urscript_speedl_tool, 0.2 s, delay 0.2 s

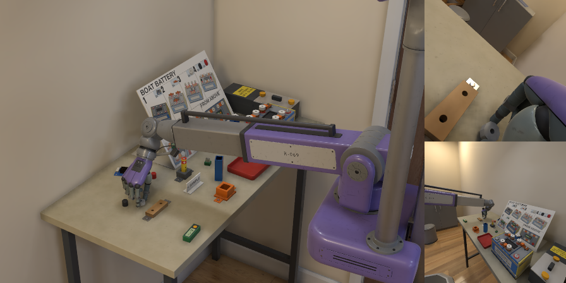R -220 1226 1729, 0 100 0, -50 0 -87, 8, tips 15 28 122, 15 66 122, 6 36 87, -9 31 78, -18 32 70. Base. Camera 1245, 0 50 86, 100 0 0

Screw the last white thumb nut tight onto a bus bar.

speedl(in_tool([-0.001, -0.002, -0.012, 0.00, 0.00, 0.00]), a=5)
rq_move(255)
set_thumb([0.000, 0.011, -0.004])
set_index([0.002, -0.021, -0.004])
set_middle([0.000, -0.005, -0.011])
set_ring([0.000, -0.002, -0.008])
set_little([0.004, -0.003, -0.009])
set_base([0.000, 0.000, 0.00])
